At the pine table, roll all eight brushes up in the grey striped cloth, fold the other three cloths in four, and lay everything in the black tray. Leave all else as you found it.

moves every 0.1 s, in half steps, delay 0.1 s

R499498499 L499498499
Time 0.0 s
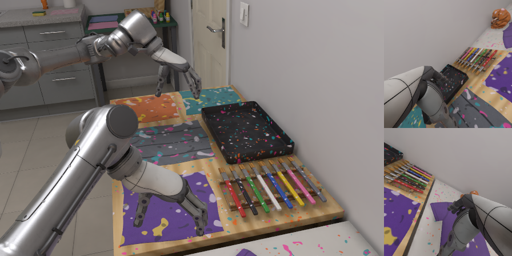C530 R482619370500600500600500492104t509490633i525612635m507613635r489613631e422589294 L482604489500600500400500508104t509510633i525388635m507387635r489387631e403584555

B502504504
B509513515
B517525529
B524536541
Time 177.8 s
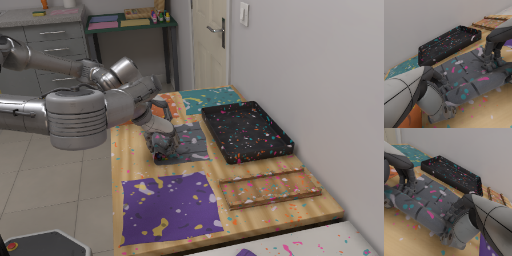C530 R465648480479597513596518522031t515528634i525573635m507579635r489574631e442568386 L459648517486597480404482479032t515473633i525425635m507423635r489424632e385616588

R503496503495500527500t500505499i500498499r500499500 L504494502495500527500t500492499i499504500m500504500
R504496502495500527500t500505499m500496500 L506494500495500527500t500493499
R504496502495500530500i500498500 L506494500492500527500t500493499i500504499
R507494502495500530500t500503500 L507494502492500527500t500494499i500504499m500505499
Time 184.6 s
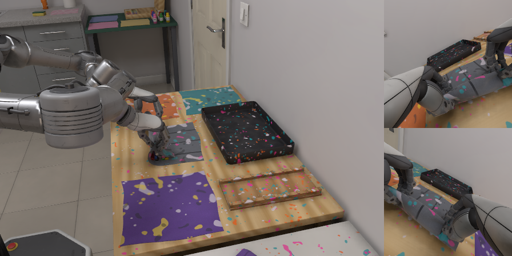C530 R461643479504598519597492522005t517544633i525564635m507565635r489562631e440565382 L455643516512598484403509478009t517461633i525435635m506437635r489427631e381611595

Lt500498499
Lm500501499
Lt500498500
Lt500497500
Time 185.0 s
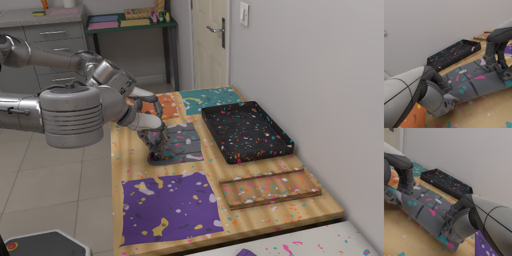C530 R461643480504598519597492522010t517540634i525566635m507565635r489561631e440565382 L455643516512598484403508478009t517461633i525436635m506437635r489427631e381611595

Lt500495499i499504499m500501500
Lt500495499
Lt500496499i499503500
Lt500501500i500501500m500501500r500499500
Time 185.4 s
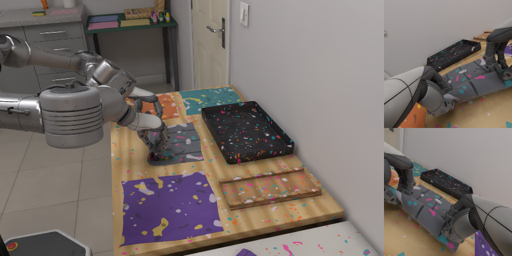C530 R461643480504598519597492522010t517540634i525566635m507565635r489561631e440565382 L455643516512598484403508478009t517461634i525436635m506437635r489427631e381611595

hold
hold
Lt500501500
Lr500499500
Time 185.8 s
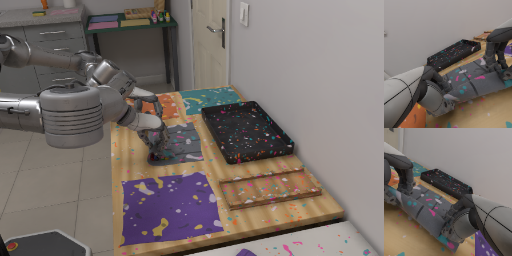C530 R461643480504598519597492522010t517540634i525566635m507565635r489561631e440565382 L455643516512598484403508478010t516463634i525436635m506438635r489426631e381611595

Rt500505499i500497499m500498499 Lt500496499i500502499
Rt501509498i500495499m500497499 Lt501491498i499504499m500502499r500501500
Rt501511497i499494499m500497499 Lt501489497i499506498m500503499r500501500
Rt500508497i499496499r500499500 Lt501491497
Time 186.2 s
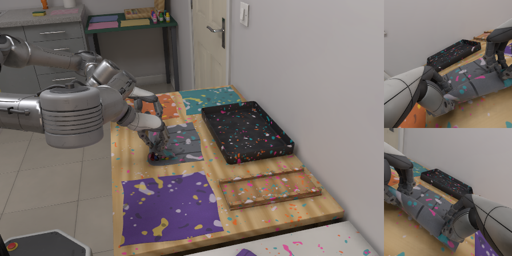C530 R461643480504598519597492522005t517543634i525564635m507564635r489561631e440565382 L455643516512598484403508478008t517461634i525436635m506438635r489425631e381611595

Rt500507497i499496498m500497499 Lt500492497
Rt500506498r500498500 Lt500492497
R494500500502500496500t499493502i501501501m500499501 L496498498502500496500t500493498
R490502498503500492500i501504501m500496500r500496500 L493498498503500492500t500493498
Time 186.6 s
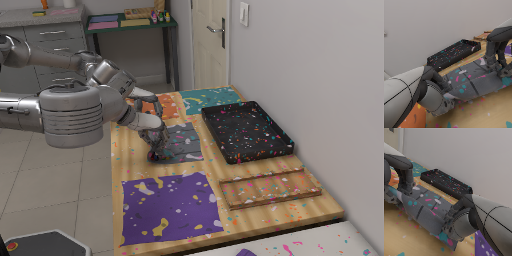C530 R462643479504598519597492522000t518547632i524562634m507563635r489560631e440565382 L455643516512598484403508478006t517459633i525436635m507437636r489426631e381611595

R483502497503500486500r500495500 L490498496503500486500t500495499
R478502494503500480500m500495500 L486500494505500482500t500495499
R475504494505500476500m500495500r500495500e503518506 L483502494506500478500t500496499
R476504492505500476500i500501500m500496500e503522506 L483502494505500476500t500495499e490518498
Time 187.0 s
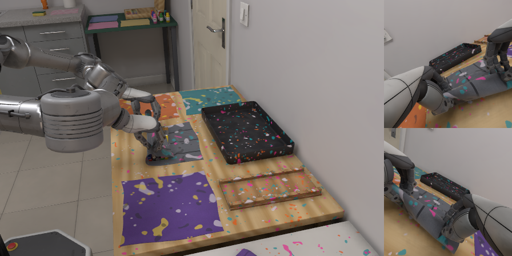C530 R459643479513597521596482522007t517540634i525566635m507559635r489555631e440568382 L454643515521597487404518479001t518456632i524438634m506440634r489426631e379614595

R478502494505500479500m500495500 L485502495505500479500t500495499e483520500
R483500497503502483500m500495500 L489498497505500485500t500495499
R489500497502502490500t500501500m499500500r500504500 L492500497502500490500t500495498i499505499m500501500
Rt501506499i500498500m499500499 Lt500495498
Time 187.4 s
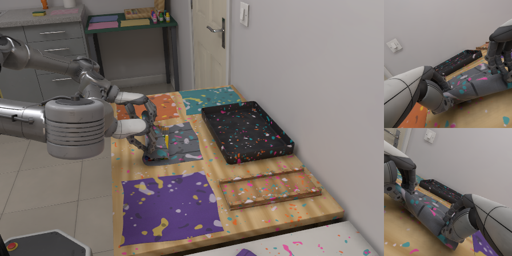C530 R456644478528593524592467520005t517539634i525567635m507554636r489552631e441572383 L451643514535593491408533480000t518456633i524438634m506440634r489426631e376619595

Rt501511497i499495499m500499498 Lt500495498
Rt501512496i499494498m500497498 Lt500495498i500506498
Rt501510497 Lt500495498
Rt501509497r500499500 Lt500495498
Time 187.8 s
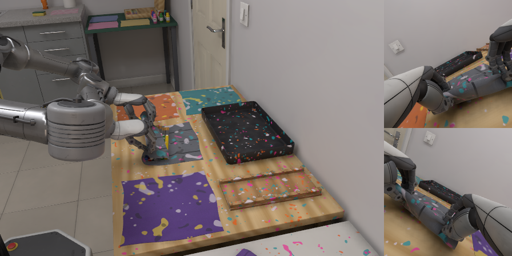C530 R455644478529592524592466520000t518544634i524563634m507556635r489556631e441573383 L451643514537592491408535479000t518455632i524438635m506441634r489426631e375620594

Rt500508497 Lt500495499
Rt500506497i500498500m500496498r499500500 Lt500496499i499505499r500501500
Rt500502499i500499501m500500499r500503500 Lt499501500i499502499m500498500r500505500
Rt499494501i501501502m500506500r500508500 L500498500t498508501i500497500m500494501r500506500
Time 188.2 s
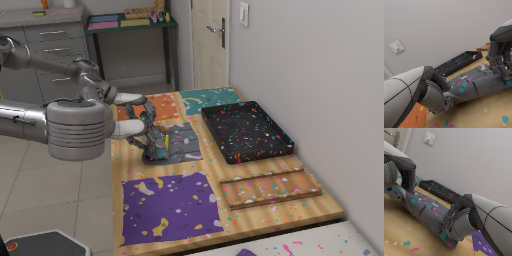C530 R455644478529592524592466520000t518545633i524562634m506556635r489555631e441573383 L451643514537592491408534479000t518455632i525438635m506441634r489426631e375620594

Rt499492501i501502501m500509500r500508500 Lt498509502i500496500m500493501r500506500
R497496500t498491501i500502500m500508500r500507500 Lt498508502i500495501
Rt499495501 L497496500t499504501
Ri500501500m500501500 Lt500501500i500499500
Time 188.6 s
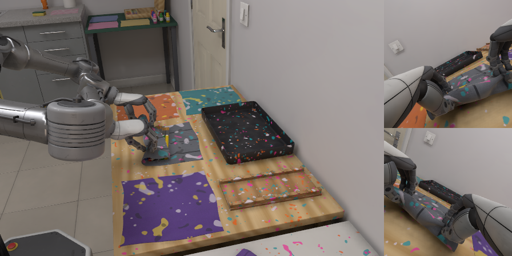C530 R455644478529592524592466520010t516538634i525564635m507564635r489563631e441573383 L452643514537593491408534479013t516464634i525435635m506435635r489433631e375620595

hold
Rt500498499i500503500m500503500r500503500 Lt500502500i500498500m500497500r500497500
hold
R499496499t500498500i500503500r500503500 L499496499t500503500i500497500m500497500
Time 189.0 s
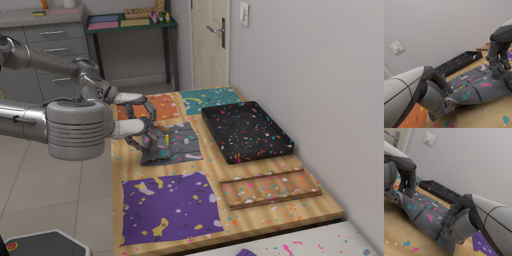C530 R455644478529592524592466520014t516536635i525565635m507565635r489566631e441572383 L451643514537593491408534479016t516465634i525433635m506433635r489433631e375619595

Rt499496500i500504500m500504500r500504500 Lt499504500i500497500m500497500r500497500
R499494499t499496500i500504500r500504500 L497494500t500503500
R499494499t499494500i500505500m500505500r500505500 L499494501t499504500i500495500m500496500r500495500
R497494500t500497500i500502500m500502500r500502500 L499494501t500502500i500498500m500498500r500498500
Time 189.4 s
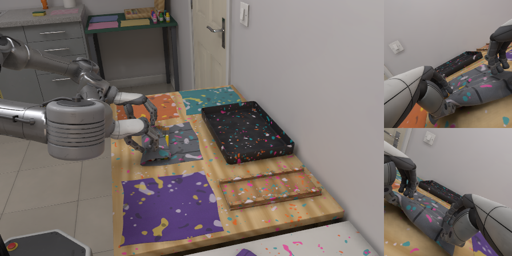C530 R455643477529592524592466520022t515532634i525570635m507570635r489570631e441572383 L451643514537593491408534479024t515470634i525430635m506429635r489429631e375619595

R497494500t499495500i500504500m500505500r500505500 L500494500t499505500i500495500m500495500r500495500
R500488500t500497500m500503500r500503500 L500488500501500501500t500502500i500499500m500498500r500499500
R501478499499500501500t499495500i500505500m500505500r500505500 L500478500501500504500t499504500i500495500m500495500r500496500
R501466499497500506500t500498500i500503500m500502500r500502500 L500468500500500506500t500501500i500499500m500499500r500499500
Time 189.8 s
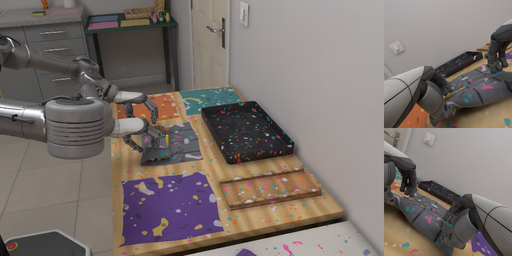C530 R455642477529592524592466520032t515526634i525574635m507575635r489575631e440571382 L452641515536593491408534480032t515474634i525425635m507425635r489424631e376618595

R501458499496500510500t499496500i500504500m500504500r500504500 L501460501500500508500t499504500i500495500m500496500r500495500
R504458499494500511500 L503458503501500513500t500502500i500499500m500499500r500498500
R507464499493500510500t499496500i500503500m500504500r500504500 L504466502501500513500t499504500i500496500m500496500r500496500e527462499
R510478499493500510500i500502500 L510478502503498511500
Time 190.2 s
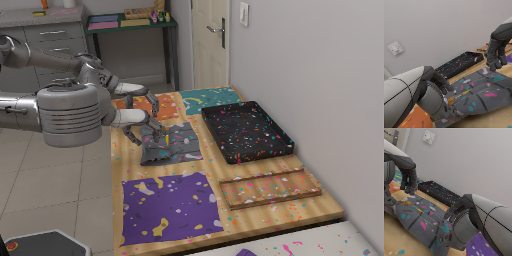C530 R456634477524595521594471521040t514523634i525579635m507579635r489580631e440563381 L452634515530595491406528480039t514477634i525421635m507422635r489421631e380613595

R517490500493500510500 L518490505503498511500
R528498501493500513500 L527498508503500514500
R541502499491502511500 L539502512504500513500
R552504500491502511500 L549504514504500513500
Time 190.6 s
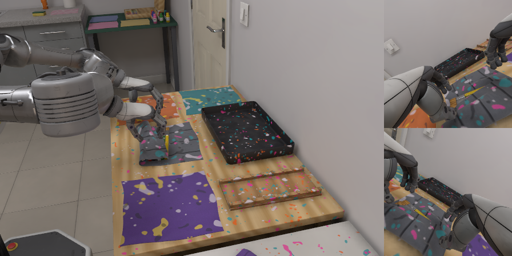C530 R460632477517597516595480522045t514520634i525581635m507582635r489582631e439559382 L456632516521597493404519479044t514479634i525419635m507419635r489419631e385607594

R559508501491500511500 L558506514504498513500
R565508501491500511500 L563508517504498513500e529474481
R566510503491500508500 L563510517505500511500
R565512504491502508500 L562512516504500510500
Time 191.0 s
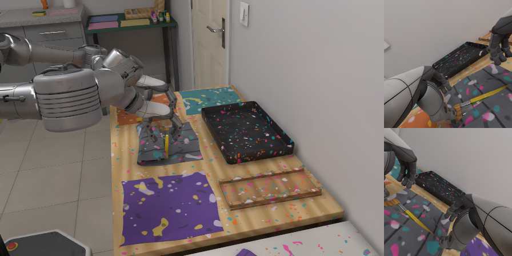C530 R472634477508599509597490523045t514520634i525581635m507582635r489582631e440558384 L467634520511599496403510479044t514479634i525419635m507419635r489419631e390603591

R559514504493502507500 L556514515503498509500
R551514504496500504500 L549514514503498506500
R538514502497500503500 L539516509503500503500
R527520502 L528522506501500501500
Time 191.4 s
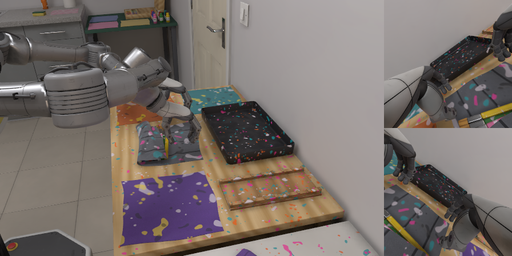C530 R485637478503600503597497522045t514520634i525581635m507582635r489582631e442559389 L479637523503600498402503479044t514479634i525419635m507419635r489418631e395600587

R520530503 L518530505
R513534502 L511534503
R508532503 L508532503501500499500e502512493
R504522502 L504522502
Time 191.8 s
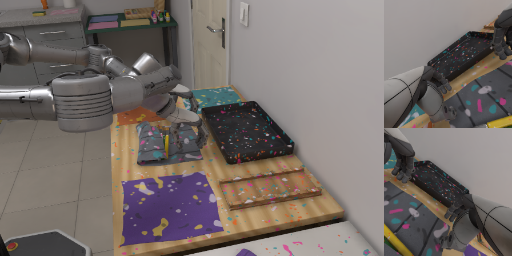C530 R490643479502600502597498522045t514520634i525581635m507582635r489582631e443563392 L485643524502600499402502479044t514479634i525419635m507419635r489418631e396602584

R500510500 L500510500
hold
hold
hold
